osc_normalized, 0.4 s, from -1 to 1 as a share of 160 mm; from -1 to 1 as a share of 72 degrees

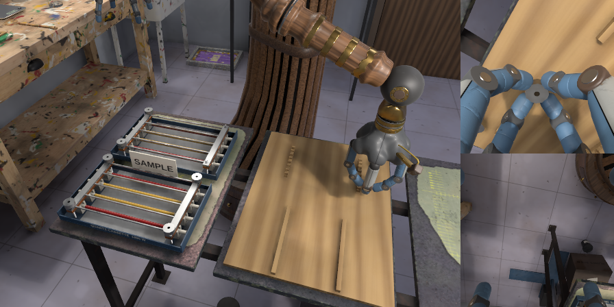R 462 -352 237, 0 0 -100, 0 100 0, 195, tips 0 -110 179, 109 0 179, 0 109 179, -109 0 179. L 369 749 74, 0 0 -100, 92 40 0, 20, tips 0 20 179, 20 0 178, 0 -20 179, -19 0 178. Camera 1049 1027 730, -48 -59 -65, -77 63 -1

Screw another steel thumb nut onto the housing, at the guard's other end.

[0.000, 0.000, 0.000, 0.000, 0.000, 0.000, -1.00, 0.000, 0.000, 0.000, 0.000, 0.000, 0.000, 0.000, 0.000, 0.000, 0.000, 0.000, 0.000, 0.204, -0.278, 0.147, 0.000, 0.002, 0.036, 0.94, 0.000, 0.000, 0.000, 0.000, 0.000, 0.000, 0.000, 0.000, 0.000, 0.000, 0.000, 0.000]
